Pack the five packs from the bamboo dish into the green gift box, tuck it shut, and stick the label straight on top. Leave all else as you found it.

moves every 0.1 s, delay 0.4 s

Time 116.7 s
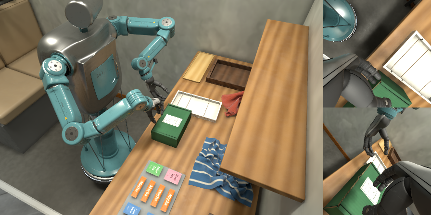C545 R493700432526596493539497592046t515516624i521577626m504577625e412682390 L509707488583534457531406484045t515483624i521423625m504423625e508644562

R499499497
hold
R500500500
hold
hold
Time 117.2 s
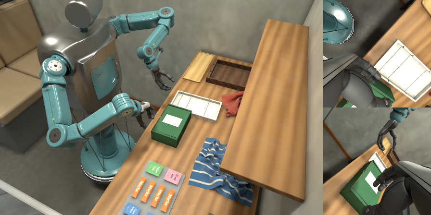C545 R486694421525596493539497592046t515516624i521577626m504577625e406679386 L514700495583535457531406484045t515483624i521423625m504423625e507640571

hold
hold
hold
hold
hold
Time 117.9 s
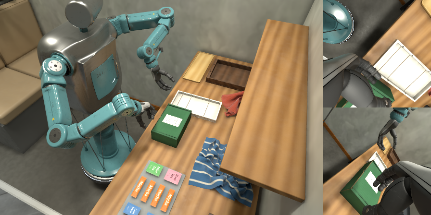C545 R486694421525597493539497592046t515516624i521577626m504577625e406679386 L514700495583534457530406484045t515483624i521423625m504423625e507640570

done
